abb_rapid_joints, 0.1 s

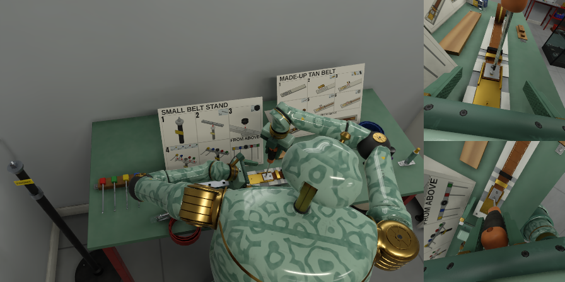R joints 95 3 -90 86 -125 110 73, 431 53 189, 0 -1 -100, -44 -90 1, 33. L joints 33 52 -66 110 -95 19 -52, 413 84 43, 35 -84 -42, -92 -38 0, 110. Torso joints 376. Base. Camera -340 147 1188, 61 11 -79, 21 -98 3
T_ROB_R: MoveAbsJ [95.5,2.9,-90.1,85.8,-125.1,109.8,73.4], vmax, fine, tool0;
T_ROB_R: g_MoveTo 32.8;
T_ROB_L: MoveAbsJ [33.3,52.1,-65.6,110.2,-94.8,19.2,-51.8], vmax, fine, tool0;
T_ROB_L: g_MoveTo 109.7;
Set_torso [376.4];
Set_base [0.0,0.0,0.0];

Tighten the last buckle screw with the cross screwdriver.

T_ROB_R: MoveAbsJ [98.1,3.0,-93.2,86.1,-120.7,105.7,48.1], vmax, fine, tool0;
T_ROB_R: g_MoveTo 0.1;
